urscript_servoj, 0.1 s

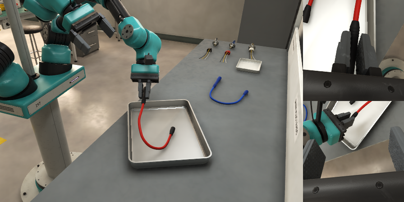R joints -7 6 128 -94 21 -72, 587 -264 315, 73 -5 -69, -31 -91 -26, 94. L joints -31 60 66 18 37 122, 715 -217 122, 17 -62 -76, -97 -26 0, 12. Camera 984 -888 528, -29 81 -51, 94 34 0
servoj([-0.1138, 0.1053, 2.2332, -1.6476, 0.3680, -1.2584]) # right
rq_move(0) # right
servoj([-0.5487, 1.0503, 1.1496, 0.3184, 0.6442, 2.1206]) # left
rq_move(222) # left

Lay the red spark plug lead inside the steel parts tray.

servoj([-0.5406, 1.1138, 1.1508, 0.3527, 0.5825, 2.0735]) # left
rq_move(255) # left
